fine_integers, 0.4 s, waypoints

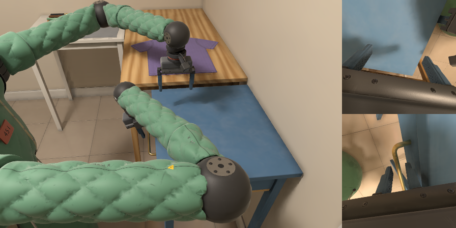R 574 18 716, 29 -8 -95, 92 -26 30, 28. L 715 68 875, 0 0 -100, -96 27 0, 108. Base. Camera 403 -650 1401, 29 70 -65, 93 -37 1
57375,1835,71605,23014,17512,2700,2772,71470,6785,87493,18952,-25043,53,10814,0,0,0

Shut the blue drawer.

53163,3049,78675,23085,17422,2637,2772,71539,6787,87431,18963,-25008,-28,10814,-12,4,6
